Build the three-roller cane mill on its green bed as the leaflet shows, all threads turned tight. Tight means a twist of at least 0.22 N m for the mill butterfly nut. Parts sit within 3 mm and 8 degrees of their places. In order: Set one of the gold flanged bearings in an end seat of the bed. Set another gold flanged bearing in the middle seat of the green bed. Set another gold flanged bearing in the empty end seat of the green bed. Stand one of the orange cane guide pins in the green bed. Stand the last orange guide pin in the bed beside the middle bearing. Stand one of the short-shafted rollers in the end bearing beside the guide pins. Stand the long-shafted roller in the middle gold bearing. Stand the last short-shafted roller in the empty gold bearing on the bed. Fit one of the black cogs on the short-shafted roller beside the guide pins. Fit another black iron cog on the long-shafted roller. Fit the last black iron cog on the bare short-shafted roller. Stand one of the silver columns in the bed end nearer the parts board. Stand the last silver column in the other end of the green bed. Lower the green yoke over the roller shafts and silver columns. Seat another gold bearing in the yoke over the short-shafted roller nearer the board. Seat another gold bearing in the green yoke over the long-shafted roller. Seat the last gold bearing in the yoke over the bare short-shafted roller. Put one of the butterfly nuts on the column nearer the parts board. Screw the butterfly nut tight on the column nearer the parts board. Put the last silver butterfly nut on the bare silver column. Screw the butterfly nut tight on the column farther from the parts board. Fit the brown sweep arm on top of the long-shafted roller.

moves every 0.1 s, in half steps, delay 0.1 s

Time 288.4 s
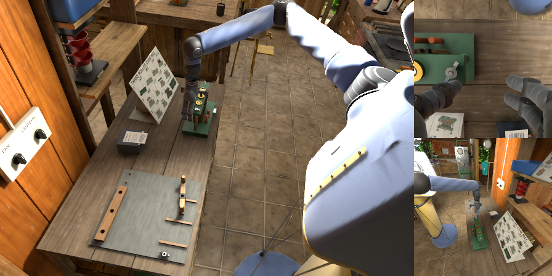C547 R493731508500600500478500402067t500456675i515545676m485545677e590611544

Rt500496500
R506496508t500496501
R513496525
R526498530t500496501e525500507
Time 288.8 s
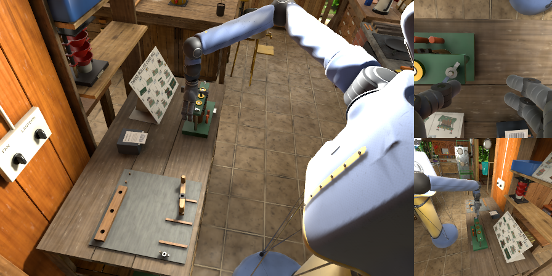C547 R494731509500600500478500402069t500454675i515545676m485545677e590611545

R538498522e534498510
R545496505t500497500
R544494486t500499499
R535496470
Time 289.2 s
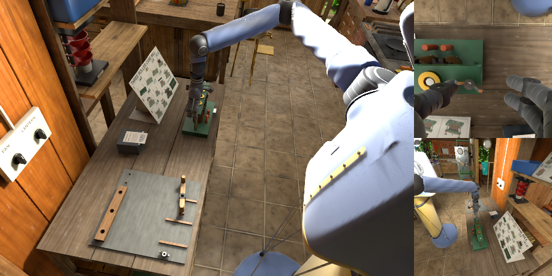C547 R500732514500600500478500402073t500450676i515545676m485545677e598611547

R522498458t500503499
R505498452t500505500
R488496455t500505500
R475496464
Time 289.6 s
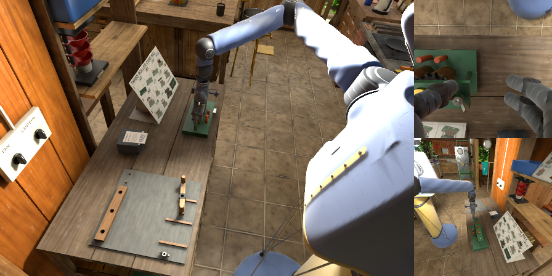C547 R505731505499600500478500402071t500451675i515545676m485545677e598612547

R465498475t500501500e455494485
R461498491e462496488
R461496508500500500500e467498489
R470498524e480504492
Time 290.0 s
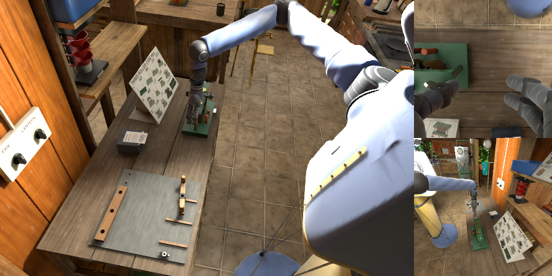C547 R497732502500600500478500402070t500453675i515545676m485545677e589611544

R478496535
R495498541
R512496541t500497501
R528498532
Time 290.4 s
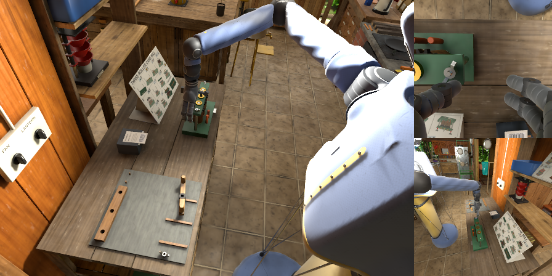C547 R493732510500600500478500402068t500455675i515545676m485545677e591611545

R540496518t500496501
R546496502t500497500
R544496486
R535496470
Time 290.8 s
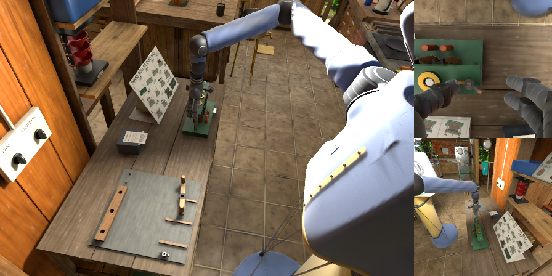C547 R500732514500600500478500402072t500451676i515545676m485545677e598611547

R523496459t500502500e503496500
R506498454t500503499e485494496
R489498454t500504499e473502492
R476498463t500505499
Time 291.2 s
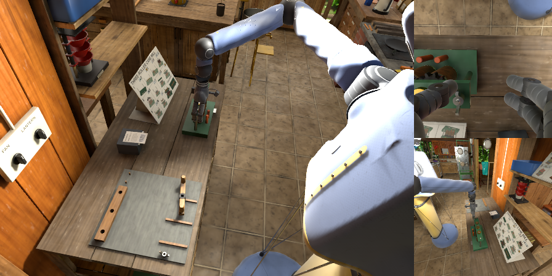C547 R505732507500600500478500402074t500449676i515545676m485545677e599611547

R465496475t500505500
R460496492
R459498507t500503500
R467498523
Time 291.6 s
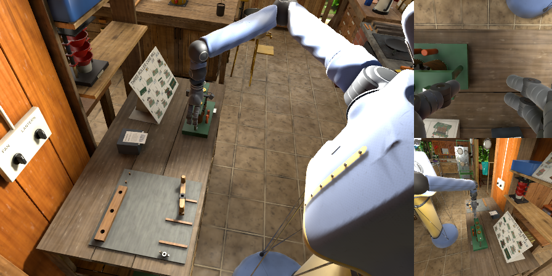C547 R498732502500600500478500402069t500454675i515545676m485545677e591611545

R480496534
R496496540t500498500
R512498541
R528498532t500496501e533498511
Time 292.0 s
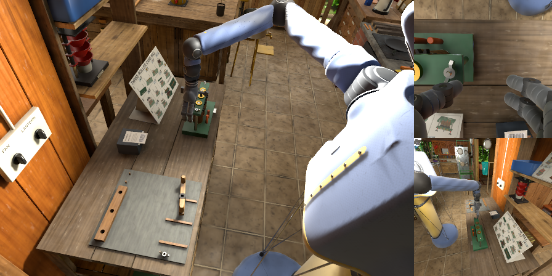C547 R493732509500600500478500402066t500457675i515545676m485545677e590611544

R541498520t500495501
R545496505t500495501
R545496488t500496500
R535496470
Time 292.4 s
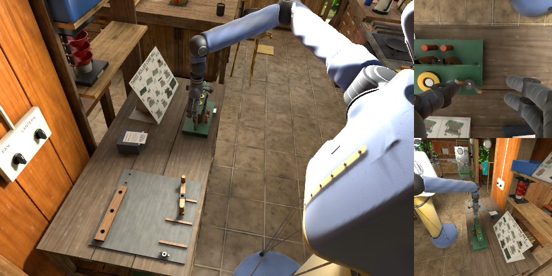C547 R500732514500600500478500402070t500453676i515545676m485545677e598611547

R523498459t500501500
R506498454t500503500
R489498454t500504500
R475498461t500505499e463494489
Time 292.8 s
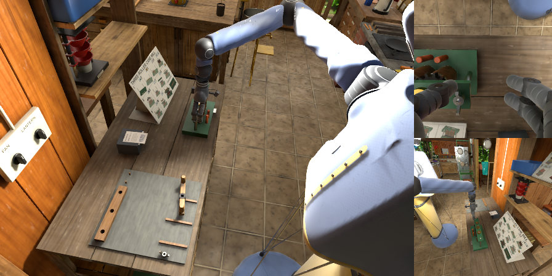C547 R505732507500600500478500402074t500449676i515545676m485545677e599612547

R464496474e459496487
R460496492t500505499e461500486
R461496508
R467496523
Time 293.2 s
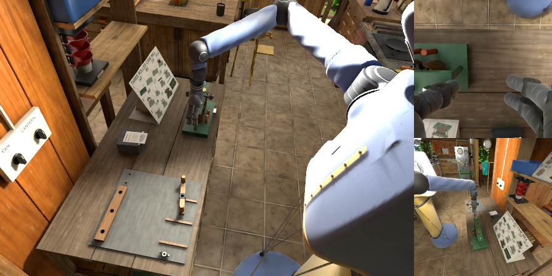C547 R498732502500600500478500402069t500454675i515545676m485545677e591611545

R478496535
R496498540t500498501
R513498540t500496501
R528498532t500495501
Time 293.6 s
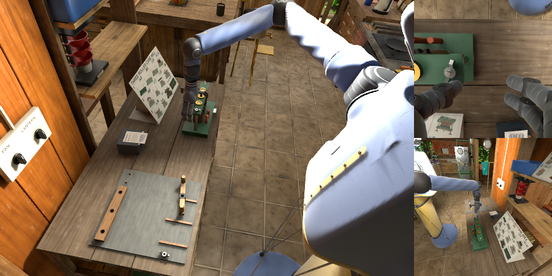C547 R494732510500600500478500402065t500457674i515545676m485545677e591611545

R539498521t500495501
R545496505t500495501
R545496488
R535496470e518498504
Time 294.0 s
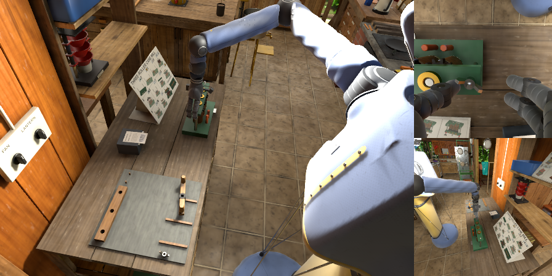C547 R500732514500600500478500402071t500452676i515545676m485545677e598612547

R517498458t500501500
R503496463t500503499
R499496478t500506499
Rt500506499
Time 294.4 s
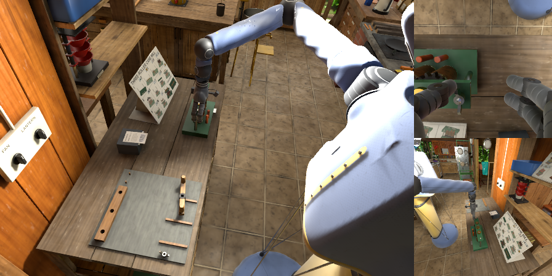C547 R505732508500600500478500402074t500449676i515545676m485545677e599611547

Rt500506499
hold
R499496496t500504500
R497496490t500504500
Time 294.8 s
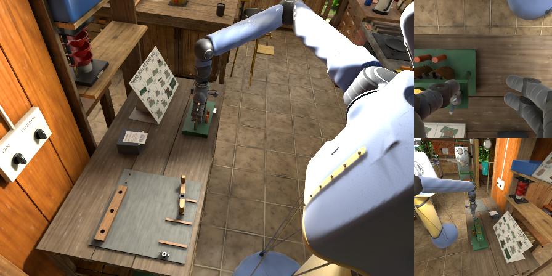C547 R505732507500600500478500402071t500452675i515545676m485545677e599611547

R495498486
R495498486
R496496488
R496496488t500502500
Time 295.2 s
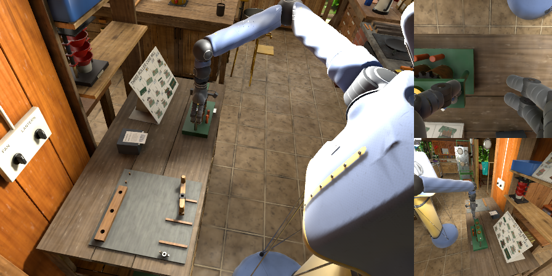C547 R504732505500600500478500402069t500454675i515545676m485545677e597611547

R496496488
R494498487t500501500
R492498489
R493496490
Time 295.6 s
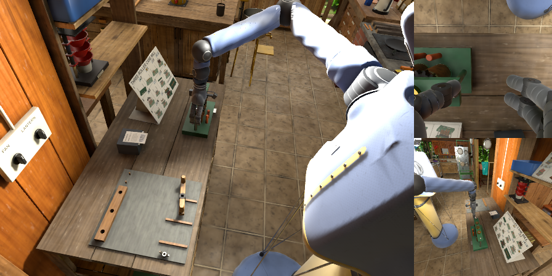C547 R503732504500600500478500402069t500454675i515545676m485545677e596611546

R493496493
R493496493t500500499
R491498494
R491498494
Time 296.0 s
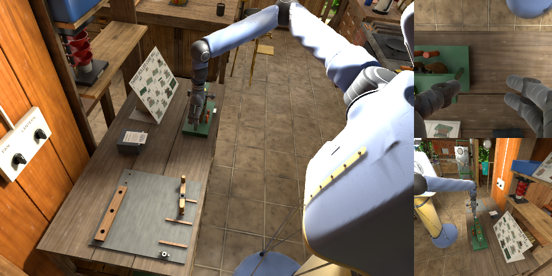C547 R501732503500600500478500402069t500454675i515545676m485545677e594612546

R489496495
R490496497
R492496499t500500501
Rt500499501
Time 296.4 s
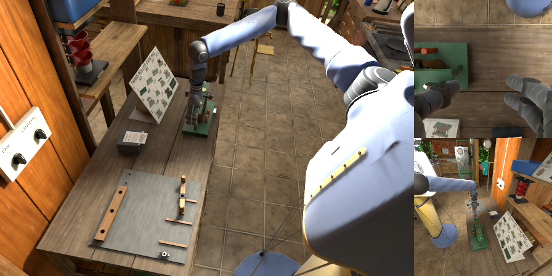C547 R499732502500600500478500402069t500454674i515545676m485545677e591612545

R500498497
hold
hold
Rt500498501
R499498498
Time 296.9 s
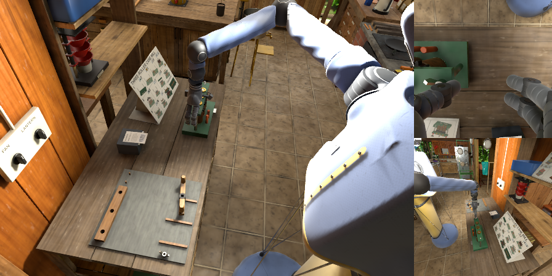C547 R498732502500600500478500402069t500454675i515545676m485545677e591612545

R494498499t500498500
R491498501t500498500
R491496501
R491496501
